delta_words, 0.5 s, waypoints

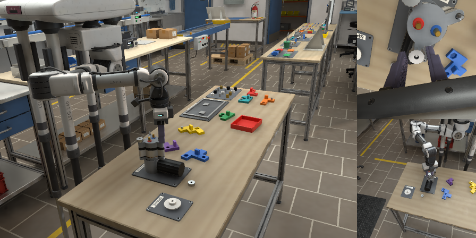R -78 481 987, -1 100 -1, -10 1 99, 31. Base. Camera 628, -1 39 92, 100 4 0

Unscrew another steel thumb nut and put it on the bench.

R down 1 tipnear 1 cw 71 B500500500
